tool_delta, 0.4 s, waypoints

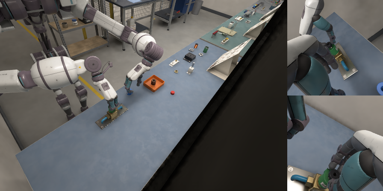R -131 676 509, -1 100 0, 61 1 -79, 21, tips 20 36 153, 34 77 155, 8 77 154. L -2 639 631, 1 100 -1, 73 0 68, 52, tips 21 -22 153, 30 -94 155, 6 -94 155. Camera 804, 7 75 66, 100 -9 0

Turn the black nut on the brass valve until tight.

R501500500500499456511t501494500i500507500m500508500 L500500500500500500499t500499500i500500500m500500500
